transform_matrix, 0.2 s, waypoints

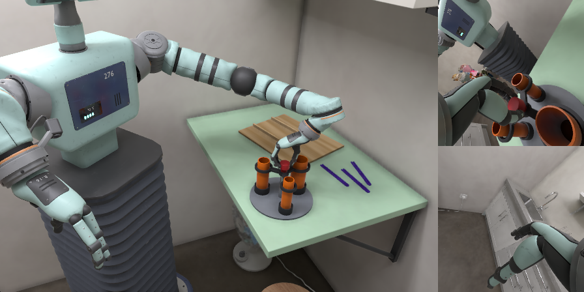R 444 -343 358, 0 0 -100, 100 0 0, 81, tips 13 -10 103, 18 89 104, 3 90 105. L 501 286 136, 0 -2 -100, 81 59 -1, 24, tips 14 -21 104, 21 -57 106, 6 -58 105. Base. Camera 790 -504 721, -47 70 -54, 84 55 -1
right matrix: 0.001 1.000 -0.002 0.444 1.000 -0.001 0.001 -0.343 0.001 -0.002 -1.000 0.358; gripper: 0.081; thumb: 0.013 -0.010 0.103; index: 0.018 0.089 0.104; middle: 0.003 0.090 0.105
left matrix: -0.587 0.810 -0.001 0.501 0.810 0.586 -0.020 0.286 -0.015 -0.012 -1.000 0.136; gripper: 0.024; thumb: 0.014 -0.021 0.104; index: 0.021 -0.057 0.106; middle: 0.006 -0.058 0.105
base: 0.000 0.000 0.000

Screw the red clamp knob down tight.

right matrix: 0.001 1.000 -0.001 0.444 1.000 -0.001 0.001 -0.343 0.001 -0.001 -1.000 0.358
left matrix: -0.554 0.833 -0.001 0.502 0.832 0.554 -0.016 0.286 -0.013 -0.010 -1.000 0.137; gripper: 0.009; thumb: 0.014 -0.033 0.101; index: 0.019 -0.049 0.103; middle: 0.005 -0.053 0.104
